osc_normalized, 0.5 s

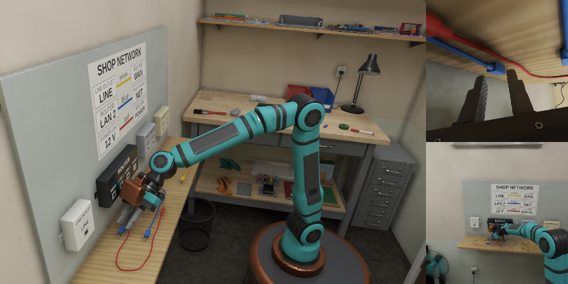R 748 436 28, 38 68 -63, -92 36 -16, 27. Camera 411 1151 713, 9 -89 -44, -99 -13 7

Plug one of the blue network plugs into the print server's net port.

[0.015, 0.016, -0.037, 0.000, 0.000, 0.000, 0.52]
